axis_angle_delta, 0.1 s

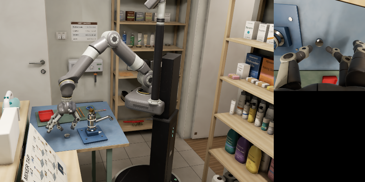R 384 494 73, 2 3 -100, 67 74 4, 42, tips 0 -34 175, 30 111 168, 0 32 178, -30 111 167. Base. Camera -563 1661 834, 37 -87 -33, -91 -40 5

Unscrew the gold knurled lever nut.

position: 0.0 0.0 0.1; rotation: -0.81 0.51 -0.30 0.1; gripper: 4.3; thumb: 0.0 0.0 0.1; index: 0.0 1.3 -1.0; middle: 0.0 -0.1 0.0; ring: 0.0 1.3 -1.0
base: 0.0 0.0 0.0
